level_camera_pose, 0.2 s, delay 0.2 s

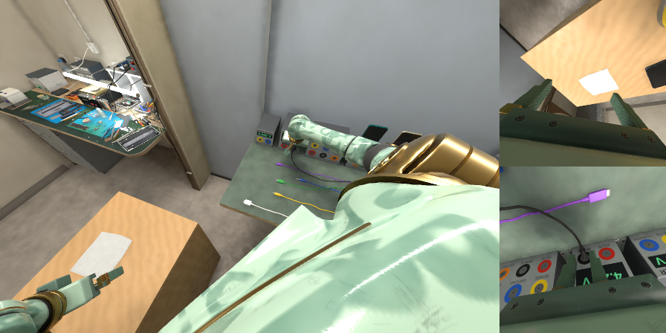R 217 588 590, 14 91 38, -94 0 35, 25. L -398 516 30, -19 91 36, -88 1 -48, 110. Base. Head -40 51. Camera 660, 0 78 63, 100 0 0
R554647397514591538406500535025 L401629257481591536412501452110 B500500500 E500500

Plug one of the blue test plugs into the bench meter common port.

R552635386509591540402500522025
